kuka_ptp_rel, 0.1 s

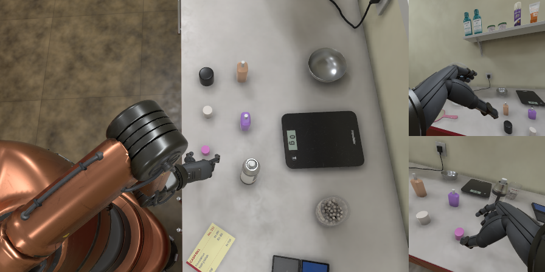R joints 3 68 -16 127 7 -70 49, 455 -206 78, 50 37 -78, 60 -80 1, 39, tips 13 4 104, 13 74 105, 5 37 62, -8 34 55. L joints 22 35 -3 101 88 57 -98, 559 190 377, 16 -82 -56, -90 12 -43, 81, tips 13 10 103, 18 -89 104, 3 -89 105, -11 -90 102. Torso joints 347. Camera 295 -429 1016, 20 26 -94, 69 -72 -5

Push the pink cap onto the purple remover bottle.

R: PTP_REL {A1 -0.55, A2 1.64, A3 -0.31, A4 -1.53, A5 0.48, A6 0.21, A7 0.67}
R: GRIP(32.8)
R: SET_thumb({thumb_x 0.0, thumb_y 7.2, thumb_z 0.0})
R: SET_index({index_x 0.0, index_y -7.2, index_z 0.0})
L: PTP_REL {A1 0.02, A2 0.10, A3 -0.01, A4 -0.12, A5 -0.03, A6 0.03, A7 0.04}
